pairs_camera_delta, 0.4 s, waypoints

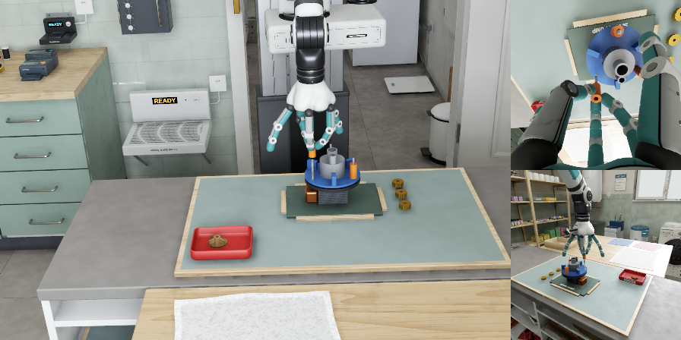R 127 -63 1608, 5 89 45, 44 38 -81, 11, tips 0 -14 146, 90 -29 145, 9 11 146, -8 11 146, -89 -29 145. Base. Camera 849, -6 -89 -44

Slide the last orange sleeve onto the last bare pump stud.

position x=+0 y=+8 z=+4 grip=-11 thumb thumb_x=+0 thumb_y=+8 thumb_z=-5 index index_x=+0 index_y=+0 index_z=+0 middle middle_x=-5 middle_y=-6 middle_z=-4 ring ring_x=+5 ring_y=-6 ring_z=-4 little little_x=+0 little_y=+0 little_z=+0 | base forward=+0 left=+0 turn_left=+0.0
